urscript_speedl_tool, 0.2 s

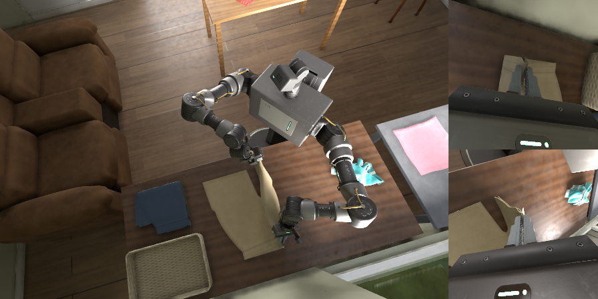R 107 1114 365, 47 87 10, 86 -49 18, 4. L 201 1213 -29, -11 84 -53, -96 -22 -16, 8. Base. Camera 1367, -6 93 35, 100 7 0

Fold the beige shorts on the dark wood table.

speedl(in_tool([-0.002, 0.056, 0.026, -0.04, 0.08, -0.13]), a=5) # right
rq_move(255) # right
speedl(in_tool([0.008, -0.112, -0.019, 0.11, 0.03, -0.11]), a=5) # left
rq_move(244) # left
set_base([0.043, -0.001, -0.15])
